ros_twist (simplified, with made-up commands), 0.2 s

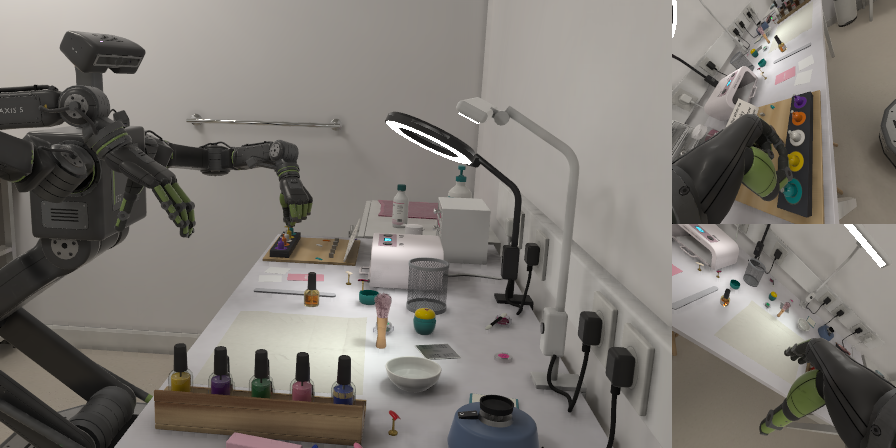R 342 -477 204, 0 0 -100, 100 0 0, 96, tips 15 -12 123, 21 106 124, 4 106 125, -13 107 122, -28 104 102. L 458 239 51, -2 -2 -100, -51 86 -1, 0, tips 17 -40 105, 20 -49 106, 7 -44 66, -10 -42 59, -21 -41 53. Base. Camera 742 -1560 455, -9 97 -21, 100 9 3

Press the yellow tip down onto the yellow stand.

right_twist: {linear: {x: 0.000, y: 0.000, z: 0.000}, angular: {x: 0.00, y: 0.00, z: 0.00}}
right_gripper: {position: 0.096}
right_thumb: {thumb_x: 0.000, thumb_y: 0.000, thumb_z: 0.000}
right_index: {index_x: 0.000, index_y: 0.000, index_z: 0.000}
right_middle: {middle_x: 0.000, middle_y: 0.000, middle_z: 0.000}
right_ring: {ring_x: 0.000, ring_y: 0.000, ring_z: 0.000}
right_little: {little_x: 0.000, little_y: 0.000, little_z: 0.000}
left_twist: {linear: {x: 0.000, y: 0.000, z: 0.000}, angular: {x: 0.00, y: 0.00, z: 0.00}}
left_gripper: {position: 0.000}
left_thumb: {thumb_x: -0.001, thumb_y: -0.016, thumb_z: -0.012}
left_index: {index_x: 0.000, index_y: 0.010, index_z: -0.011}
left_middle: {middle_x: 0.000, middle_y: -0.001, middle_z: -0.005}
left_ring: {ring_x: 0.001, ring_y: -0.003, ring_z: -0.007}
left_little: {little_x: 0.000, little_y: 0.000, little_z: 0.000}
cmd_vel: {linear: {x: 0.000, y: 0.000}, angular: {z: 0.00}}
